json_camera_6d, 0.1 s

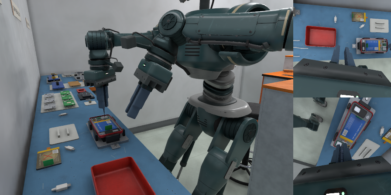R -149 22 664, 3 96 28, -41 27 -87, 9. L -34 31 451, -47 87 13, -25 -28 93, 16. Base. Camera 290, -2 -96 -28
{"right": {"position": [-0.149, 0.022, 0.664], "rotation": [0.912, 0.093, -0.400, -0.409, 0.270, -0.872], "gripper": 0.009}, "left": {"position": [-0.034, 0.031, 0.451], "rotation": [-0.848, -0.400, -0.347, -0.250, -0.276, 0.928], "gripper": 0.016}, "base": [0.000, 0.000, 0.000]}

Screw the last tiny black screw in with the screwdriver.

{"right": {"position": [-0.149, 0.022, 0.664], "rotation": [0.999, -0.037, 0.041, 0.049, 0.284, -0.958], "gripper": 0.000}, "left": {"position": [-0.034, 0.031, 0.451], "rotation": [-0.848, -0.400, -0.347, -0.250, -0.276, 0.928], "gripper": 0.016}, "base": [0.000, 0.000, 0.000]}
